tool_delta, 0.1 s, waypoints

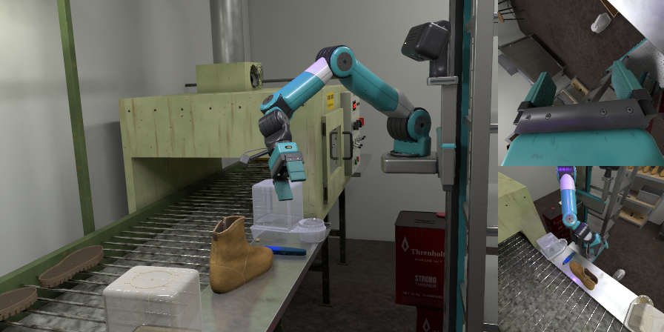R 92 265 1184, 16 78 -60, -26 62 74, 94. Camera 523, -1 17 98, 100 5 0

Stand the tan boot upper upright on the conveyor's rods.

R509511502495504492500
